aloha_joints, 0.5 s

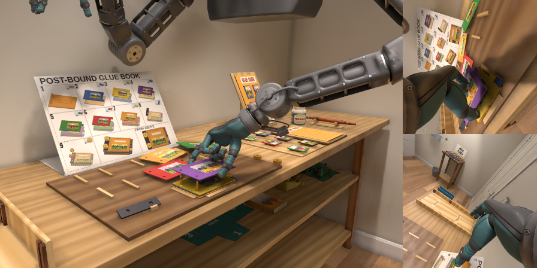R joints 33 23 -14 126 23 -114 26, 506 -214 432, 0 0 -100, 100 0 0, 96, tips 15 -12 123, 21 106 124, 4 106 125, -13 107 122. L joints 8 53 -70 117 1 -24 -25, 319 99 55, 63 -1 -78, 10 99 7, 54, tips 15 -10 125, 21 -42 64, 5 -117 124, -10 -41 66. Torso joints 593. Base. Camera 883 596 333, -71 -67 -24, -69 73 0
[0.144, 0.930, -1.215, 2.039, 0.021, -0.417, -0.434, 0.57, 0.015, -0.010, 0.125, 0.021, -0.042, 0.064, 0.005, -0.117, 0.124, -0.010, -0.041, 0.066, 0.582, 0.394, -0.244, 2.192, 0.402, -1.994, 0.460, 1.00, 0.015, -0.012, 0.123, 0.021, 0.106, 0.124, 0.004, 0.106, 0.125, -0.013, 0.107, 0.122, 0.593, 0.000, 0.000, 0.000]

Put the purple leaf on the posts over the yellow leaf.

[0.124, 0.910, -1.199, 2.013, 0.001, -0.410, -0.419, 0.41, 0.014, -0.015, 0.124, 0.021, -0.041, 0.064, 0.005, -0.111, 0.125, -0.010, -0.040, 0.067, 0.582, 0.394, -0.244, 2.192, 0.402, -1.994, 0.460, 1.00, 0.015, -0.012, 0.123, 0.021, 0.106, 0.124, 0.004, 0.106, 0.125, -0.013, 0.107, 0.122, 0.593, 0.000, 0.000, 0.000]
